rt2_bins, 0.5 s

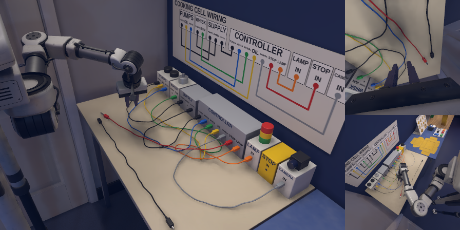R 598 172 120, 6 34 -94, -99 17 0, 24. Base. Camera 237 -749 715, 43 71 -56, 86 -52 0

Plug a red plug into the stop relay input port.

0 87 191 110 128 129 198 200 128 128 128
